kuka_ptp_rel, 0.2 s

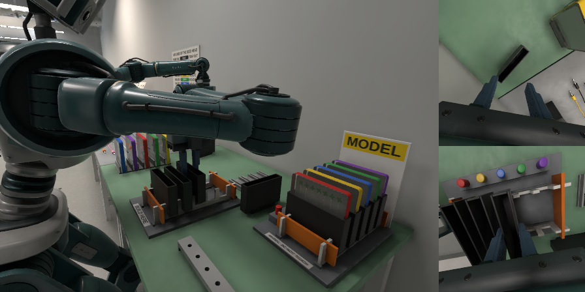R joints 84 41 -85 133 -93 94 1, 308 -117 109, 0 0 -100, 100 2 0, 24. L joints 106 37 -99 70 -78 95 -108, 562 259 214, 0 0 -100, -65 76 0, 50. Torso joints 348. Base. Camera 54 -651 358, 53 80 -28, 84 -55 1

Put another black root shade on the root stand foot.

R: PTP_REL {A1 -0.64, A2 0.08, A3 -0.60, A4 -0.02, A5 -1.05, A6 -0.44, A7 -0.12}
R: GRIP(0.1)
